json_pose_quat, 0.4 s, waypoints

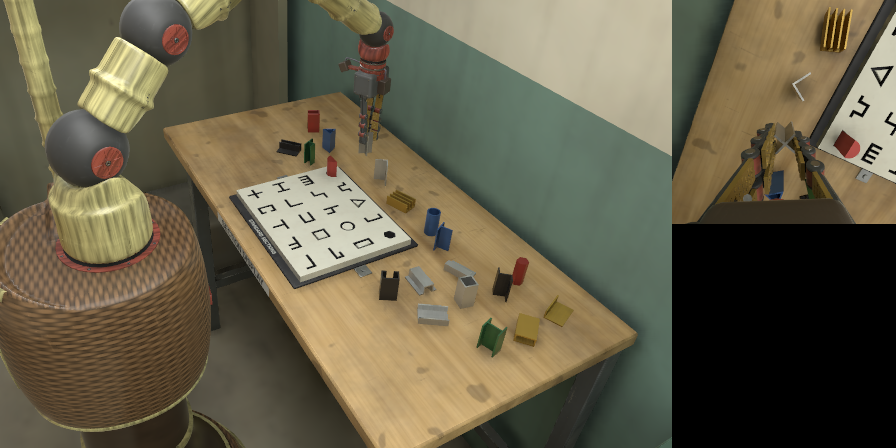R 700 310 103, 0 0 -100, -82 -58 0, 24. Base. Camera 70 -939 876, 32 72 -61, 93 -37 4
{"arm": {"position": [0.700, 0.310, 0.103], "rotation": [0.002, 0.888, -0.460, 0.000], "gripper": 0.024}, "base": [0.000, 0.000, 0.000]}

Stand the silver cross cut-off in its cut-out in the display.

{"arm": {"position": [0.611, 0.292, 0.141], "rotation": [0.001, 0.905, -0.425, 0.001], "gripper": 0.000}}
